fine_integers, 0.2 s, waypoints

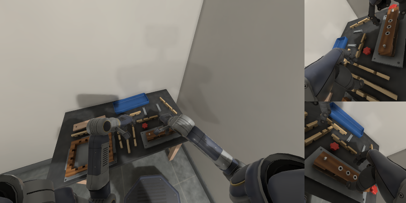R 410 -96 100, 0 0 -100, 96 27 0, 58, tips 15 10 124, 23 83 126, 6 84 125, -10 40 66, -21 39 60. L 409 115 109, 0 0 -100, -87 50 0, 58, tips 15 -10 124, 23 -83 126, 6 -83 126, -10 -41 66, -21 -39 60. Base. Camera 112 -5 672, 67 -4 -74, -7 -100 0
40997,-9646,10040,18963,25034,4,5849,1543,1002,12445,2337,8333,12551,590,8369,12538,-979,4016,6591,-2119,3862,5961,40897,11480,10872,15681,-27218,56,5807,1502,-1028,12440,2322,-8343,12551,598,-8327,12559,-987,-4064,6557,-2148,-3879,5965,0,0,0

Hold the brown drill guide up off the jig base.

40795,-9187,7243,19038,24983,-17,5852,1547,1011,12446,2336,8352,12551,567,8440,12527,-983,4003,6586,-2053,3875,5904,40881,11568,10859,15769,-27179,65,5784,1502,-1016,12441,2335,-8334,12549,594,-8315,12556,-991,-4061,6498,-2130,-3866,5978,-6,-5,1
